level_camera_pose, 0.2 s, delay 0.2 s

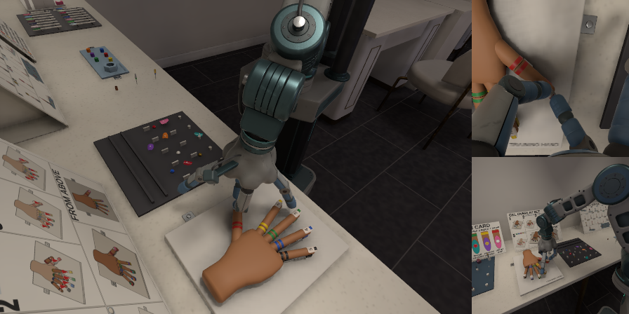R 43 454 334, -10 99 0, 3 0 100, 5, tips 0 -12 157, 115 0 145, 0 12 158, -114 0 146. Base. Camera 510, 6 70 71, 100 -9 0
R511613334490599500503500600005t500500500i500500500m500500500r500500500 B500500500

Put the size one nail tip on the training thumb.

R511614334490599500503500600008t500497501i506500496m500502500r492500494
